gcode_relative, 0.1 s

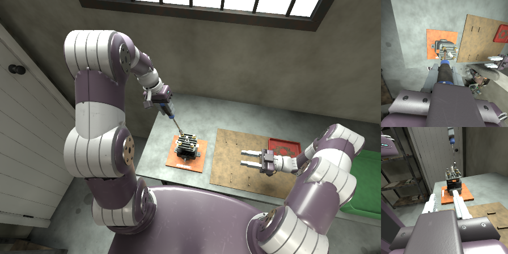R 373 -152 979, 0 100 -8, 100 0 1, 40. L 446 202 1131, -2 -30 -95, -8 -95 31, 31. Base. Camera 12 14 1718, 54 11 -84, 21 -98 0

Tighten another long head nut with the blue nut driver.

T2 G91 G1 X2.0 Y-1.1 Z0.4 A0.2 B0.1 C0.1 S0.0
